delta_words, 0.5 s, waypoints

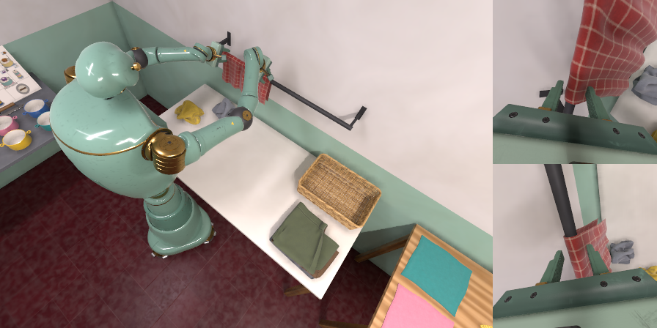R 144 810 997, 37 82 44, -52 58 -63, 44. L -62 821 1167, 55 49 67, -32 87 -38, 43. Base. Camera 1288, 5 86 51, 100 -6 0

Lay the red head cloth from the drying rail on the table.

R right 6 down 12 away 6 tipaway 0 L right 4 down 4 away 4 B500500500
